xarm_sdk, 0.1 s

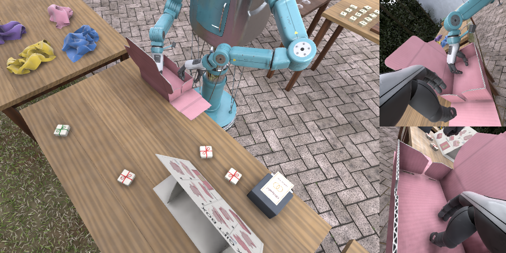R 429 -41 797, 0 0 -100, 70 71 1, 38, tips 15 19 124, 21 71 125, 4 72 125. L 393 160 925, 8 -11 -99, -57 81 -14, 47, tips 15 -16 124, 21 -78 126, 4 -77 125. Base. Camera 920 717 1669, -39 -39 -83, -75 65 4
right.set_servo_cartesian([429.3, -40.8, 797.2, 179.7, 0.0, 135.6])
right.set_gripper_position(334)
right.move_thumb(15.0, 18.9, 124.1)
right.move_index(21.2, 70.6, 125.2)
right.move_middle(4.5, 72.5, 125.0)
left.set_servo_cartesian([393.2, 160.5, 925.5, -172.2, 0.3, -145.1])
left.set_gripper_position(413)
left.move_thumb(14.8, -16.0, 124.3)
left.move_index(20.8, -77.9, 125.8)
left.move_middle(4.2, -77.4, 125.3)
base.move(0.0, 0.0, 0.0)

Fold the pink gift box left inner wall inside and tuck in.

right.set_servo_cartesian([427.0, -43.1, 783.2, 180.0, -0.1, 135.6])
right.set_gripper_position(320)
right.move_thumb(15.0, 22.2, 124.0)
right.move_index(21.2, 72.5, 125.6)
right.move_middle(4.5, 72.6, 125.0)
left.set_servo_cartesian([394.8, 160.5, 924.9, -172.3, 0.2, -145.1])
left.set_gripper_position(414)
left.move_thumb(14.9, -15.4, 124.3)
left.move_index(20.8, -77.9, 125.7)
left.move_middle(4.2, -77.5, 125.3)
